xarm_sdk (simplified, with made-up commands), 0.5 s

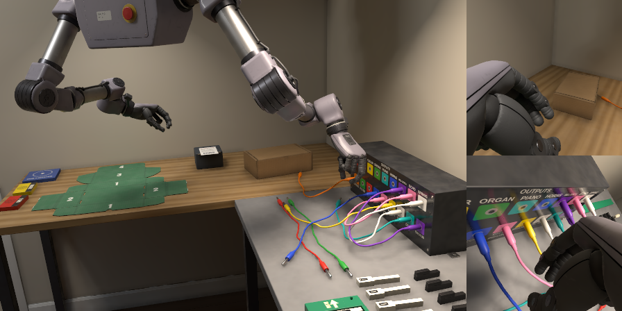R 224 -563 136, -5 15 -99, -40 -91 -12, 22, tips 15 28 124, 22 66 125, 5 65 125, -11 40 66, -27 37 60. L 258 131 253, 10 -66 -75, -97 8 -21, 22, tips 15 -28 124, 22 -65 125, 5 -66 125, -11 -40 66, -27 -38 59. Base. Camera -1009 -811 596, 85 44 -29, 44 -89 -6
right.set_servo_cartesian([224.1, -562.6, 136.0, -173.2, 5.8, -22.8])
right.set_gripper_position(196)
right.move_thumb(14.9, 28.3, 124.2)
right.move_index(22.1, 65.6, 125.0)
right.move_middle(5.0, 65.3, 125.0)
right.move_ring(-11.3, 39.9, 66.4)
right.move_little(-27.0, 37.4, 59.7)
left.set_servo_cartesian([258.0, 131.0, 252.7, -164.3, -39.2, -105.0])
left.set_gripper_position(196)
left.move_thumb(14.6, -28.4, 124.0)
left.move_index(22.1, -65.3, 125.1)
left.move_middle(5.0, -65.8, 125.4)
left.move_ring(-11.3, -40.0, 66.0)
left.move_little(-27.1, -37.8, 59.1)
base.move(0.0, 0.0, 0.0)

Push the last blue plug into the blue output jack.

right.set_servo_cartesian([175.0, -540.8, 154.3, -148.8, 20.2, 33.2])
right.move_thumb(14.8, 28.4, 124.2)
right.move_index(22.0, 65.6, 125.1)
right.move_middle(5.0, 66.0, 125.1)
right.move_ring(-11.5, 39.9, 66.4)
right.move_little(-27.3, 37.4, 59.8)
left.set_servo_cartesian([258.2, 131.0, 252.7, -164.2, -39.1, -105.0])
left.set_gripper_position(198)
left.move_thumb(14.4, -28.5, 124.7)
left.move_index(22.0, -65.3, 125.1)
left.move_middle(5.0, -66.5, 124.5)
left.move_ring(-11.3, -40.0, 66.1)
left.move_little(-27.2, -38.1, 58.6)
